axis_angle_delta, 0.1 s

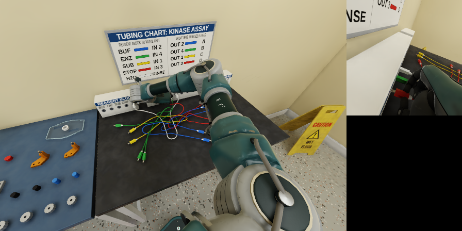R 592 -406 37, 22 -36 -91, -38 -89 26, 0, tips 17 37 105, 19 58 107, 7 45 62, -11 44 56, -22 42 51. Base. Head -41 46. Camera 114 -57 533, 53 -45 -72, -65 -76 0

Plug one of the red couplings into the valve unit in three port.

position: 0.7 0.0 0.2; rotation: 0.40 0.47 -0.79 2.5; thumb: 0.4 1.9 -1.2; index: 0.4 -1.8 -1.2; middle: 0.0 0.0 0.0; ring: 0.0 0.0 0.0; little: 0.0 0.0 0.0
